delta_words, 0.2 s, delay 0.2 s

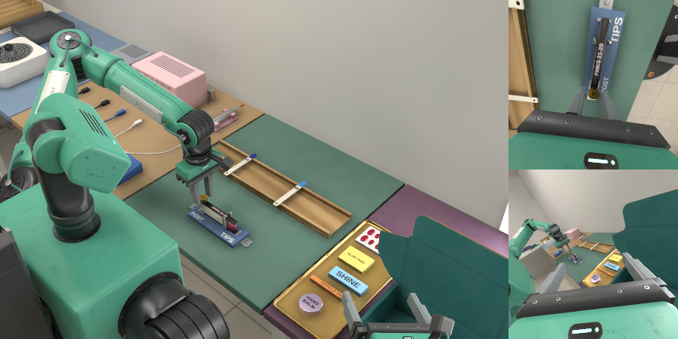R 190 789 610, -15 14 98, 97 22 12, 110. L -159 965 1087, 0 100 0, -72 0 -69, 31. Base. Camera 1030, -2 63 78, 100 3 0

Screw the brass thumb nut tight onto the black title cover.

R right 0 tipaway 0 L right 0 ccw 52 B500500500
